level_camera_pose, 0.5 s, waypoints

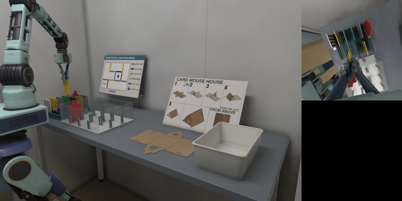R -577 188 1433, 0 100 0, 65 0 76, 3. Base. Camera 427, -1 23 97, 100 2 0
R356547608500600500565500576003 B500500500

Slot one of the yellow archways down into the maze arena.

R368541607500600500588500547000
